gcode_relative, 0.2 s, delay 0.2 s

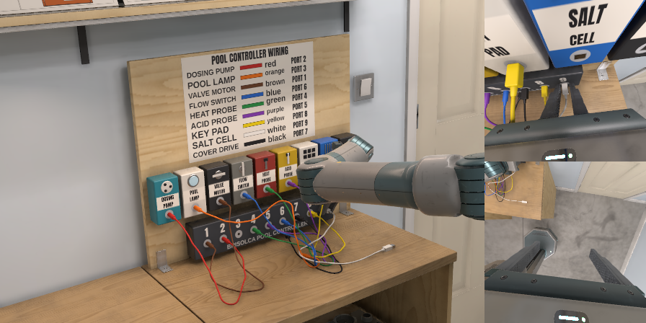R 425 -379 560, 0 0 -100, 0 -100 0, 128. L 818 14 62, 55 1 -83, 2 -100 0, 23. Base. Camera -644 1184 783, 82 -49 -29, -53 -85 -5

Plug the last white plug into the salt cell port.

T1 G91 G1 X-0.5 Y0.1 Z0.2
T2 G91 G1 X-20.5 Y-0.1 Z30.2
